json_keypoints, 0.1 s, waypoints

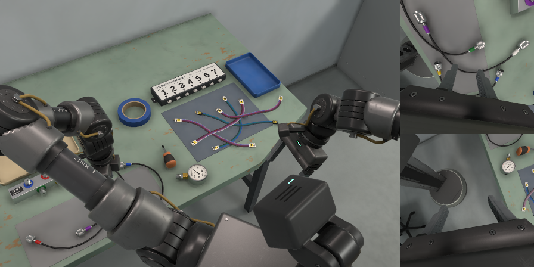R 387 103 255, -30 27 -92, 67 74 0, 86. L 257 543 81, 2 -5 -100, 90 43 0, 42. Camera -242 99 1124, 58 21 -78, 41 -91 6
{"right": {"points": [422.8, 71.4, 365.2, 351.2, 64.0, 255.5, 422.0, 142.9, 255.2]}, "left": {"points": [254.3, 548.7, 201.3, 284.5, 556.6, 81.4, 229.0, 529.9, 81.5]}}

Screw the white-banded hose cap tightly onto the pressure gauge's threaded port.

{"right": {"points": [421.9, 111.8, 326.6, 342.2, 139.0, 226.0, 431.5, 196.0, 226.4]}, "left": {"points": [281.3, 551.6, 207.4, 304.7, 577.3, 88.5, 247.1, 555.5, 88.4]}}
